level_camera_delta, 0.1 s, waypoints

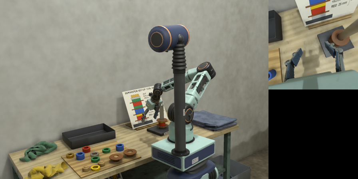R 76 674 2016, -23 87 44, 84 -6 54, 97. Base. Camera 1674, -1 22 98, 100 5 0

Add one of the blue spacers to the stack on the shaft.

R467517500504498501500 B500500500
